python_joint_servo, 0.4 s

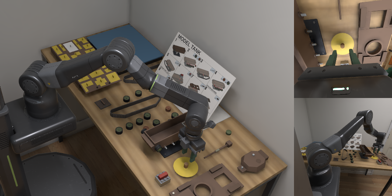R joints 51 65 42 0 73 -51, 448 -588 891, 0 0 -100, -1 -100 0, 40. Torso joints 462. Base. Camera -297 -1261 2102, 44 59 -68, 83 -56 5
arm.servo_j([0.894, 1.138, 0.727, -0.004, 1.278, -0.883])
arm.gripper.move(0.040)
torso.move(0.462)
base.move(0.000, 0.000, 0.000)

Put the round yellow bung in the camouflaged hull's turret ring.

arm.servo_j([0.894, 1.181, 0.745, -0.004, 1.216, -0.883])
